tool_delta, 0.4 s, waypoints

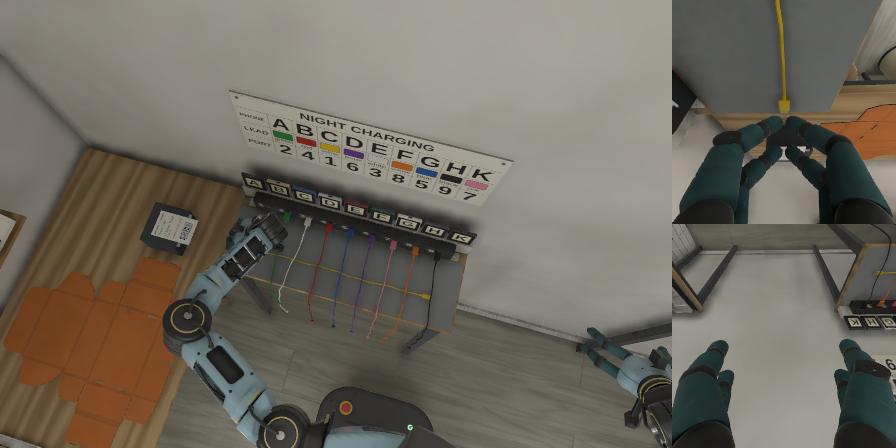R 552 997 93, 16 82 55, -96 0 28, 112, tips 19 -66 131, 19 66 131, -19 66 131, -19 -66 131. L -275 1309 419, -52 83 17, -32 0 -95, 2, tips 18 9 131, 19 -9 131, -19 -9 131, -19 9 131. Base. Camera 2227, 0 94 33, 100 0 0

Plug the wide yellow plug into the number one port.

R500500500t500500500i500500500m500500500r500500500 L518500535499501498501i500499500m500500500r500500500 B500500500
